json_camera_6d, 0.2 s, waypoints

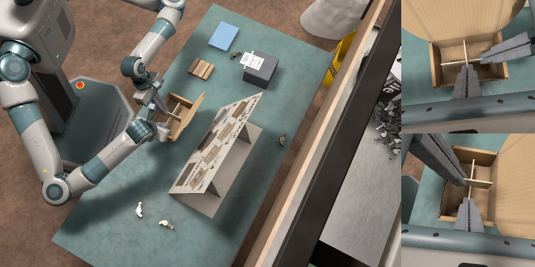R -141 -29 1664, 25 -9 96, 88 43 -19, 2. L -141 -88 1667, 37 55 75, -47 80 -37, 2. Base. Camera 1539, 1 -41 -91
{"right": {"position": [-0.141, -0.029, 1.664], "rotation": [0.398, -0.898, -0.188, 0.882, 0.431, -0.192], "gripper": 0.002}, "left": {"position": [-0.141, -0.088, 1.667], "rotation": [0.805, 0.212, -0.555, -0.466, 0.804, -0.368], "gripper": 0.002}, "base": [0.000, 0.000, 0.000]}

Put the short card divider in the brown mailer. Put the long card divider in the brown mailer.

{"right": {"position": [-0.140, -0.030, 1.665], "rotation": [0.407, -0.894, -0.190, 0.875, 0.441, -0.200], "gripper": 0.000}, "left": {"position": [-0.141, -0.079, 1.687], "rotation": [0.804, 0.213, -0.555, -0.467, 0.803, -0.370], "gripper": 0.000}, "base": [0.000, 0.000, 0.000]}
